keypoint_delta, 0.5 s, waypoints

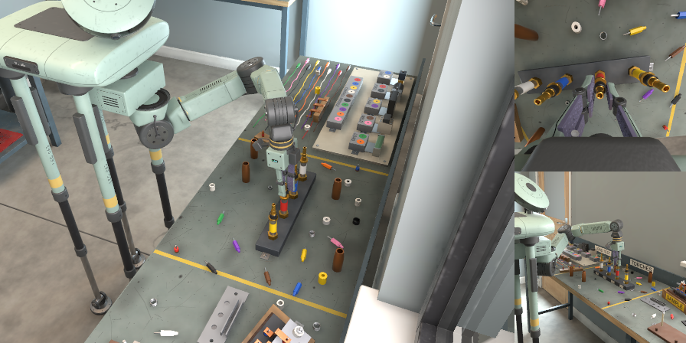R 77 867 964, 9 100 -5, -49 0 -87, 19. Base. Camera 1854, 0 64 77, 100 0 0

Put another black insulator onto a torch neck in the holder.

R512501492477502507483502517 B500500500
